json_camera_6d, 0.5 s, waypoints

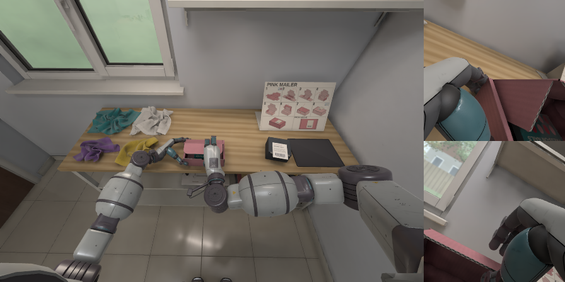R -12 38 737, -6 -23 97, 3 -97 -23, 39, tips 21 28 153, 29 87 155, 6 87 154. L -137 60 885, 89 29 36, 0 77 -64, 119, tips 21 20 147, 30 -137 150, 6 -131 154. Base. Head 1 50. Camera 1514, 0 -64 -77
{"right": {"position": [-0.012, 0.038, 0.737], "rotation": [-0.998, -0.016, -0.064, 0.030, -0.973, -0.229], "gripper": 0.039, "thumb": [0.021, 0.028, 0.153], "index": [0.029, 0.087, 0.155], "middle": [0.006, 0.087, 0.154]}, "left": {"position": [-0.137, 0.060, 0.885], "rotation": [0.462, -0.571, -0.679, 0.003, 0.766, -0.643], "gripper": 0.119, "thumb": [0.021, 0.020, 0.147], "index": [0.030, -0.137, 0.150], "middle": [0.006, -0.131, 0.154]}, "base": [0.000, 0.000, 0.000], "head": [0.019, 0.872]}

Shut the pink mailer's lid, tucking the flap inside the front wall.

{"right": {"position": [-0.010, -0.021, 0.737], "rotation": [-0.998, -0.016, -0.064, 0.030, -0.974, -0.226], "gripper": 0.039, "thumb": [0.021, 0.028, 0.153], "index": [0.029, 0.087, 0.155], "middle": [0.006, 0.088, 0.154]}, "left": {"position": [-0.137, 0.060, 0.885], "rotation": [0.464, -0.570, -0.678, 0.003, 0.766, -0.643], "gripper": 0.118, "thumb": [0.020, 0.012, 0.149], "index": [0.030, -0.124, 0.154], "middle": [0.005, -0.123, 0.155]}, "base": [0.000, 0.000, 0.000], "head": [0.018, 0.872]}
